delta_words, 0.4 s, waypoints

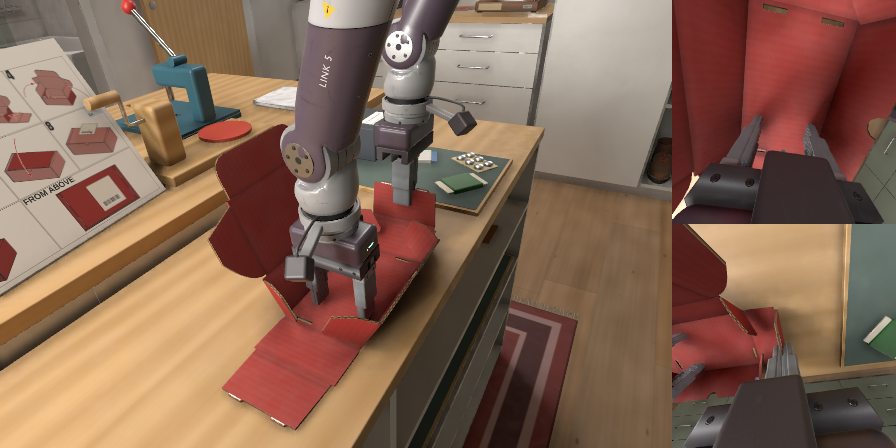R 82 335 602, -2 100 -3, 53 3 85, 2. L -20 392 432, 4 100 6, 85 0 -53, 60. Base. Camera 407, -4 53 84, 100 7 0

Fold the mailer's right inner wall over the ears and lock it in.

R left 19 up 36 near 30 tipaway 4 tipright 3 close 2 L down 10 near 2 tipaway 0 close 1 B500500500
